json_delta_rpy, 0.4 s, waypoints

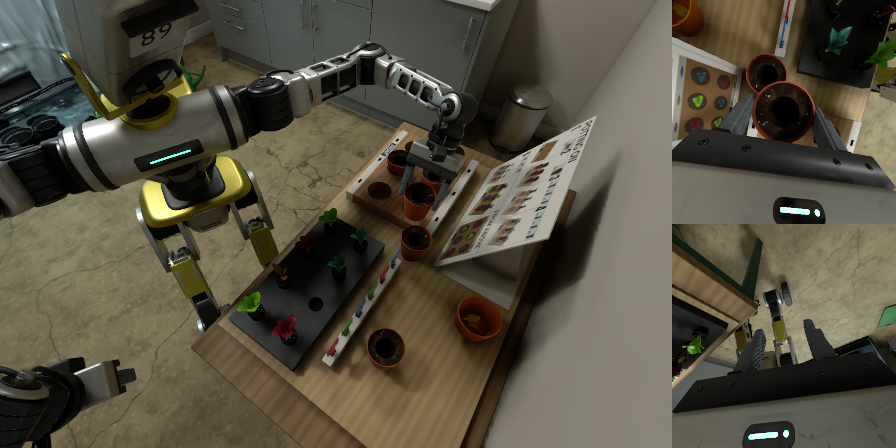R 403 -220 174, -34 3 -94, -7 -100 0, 54. L 311 465 156, 20 -38 -90, -90 -44 -1, 75. Base. Camera 669 50 748, -52 28 -81, 48 88 0

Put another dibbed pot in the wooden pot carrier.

{"right": {"position": {"x": 0.0, "y": 0.0, "z": -0.6}}, "left": {"position": {"x": -40.8, "y": 38.0, "z": -34.0}, "rotation": {"roll": 0.4, "pitch": 0.5, "yaw": 0.5}, "grip": 0.66}, "base": {"forward": 0.5, "left": 0.4, "turn_left": 0.0}}
